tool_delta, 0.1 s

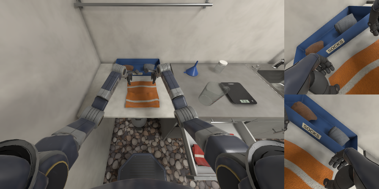R 93 565 592, -8 100 1, -5 -1 100, 38, tips 15 20 125, 21 73 126, 4 73 125, -12 74 121, -28 76 109. L -101 566 582, 8 100 0, -6 1 -100, 38, tips 15 -20 124, 21 -74 126, 4 -73 125, -12 -74 121, -28 -76 109. Base. Head 0 52. Camera 883, 0 79 61, 100 0 0

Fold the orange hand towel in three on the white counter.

R499504505499499500501t500500500m500500500r500500500l500500500 L500497504502499500501t500501501m500500500l500500500 B500500500
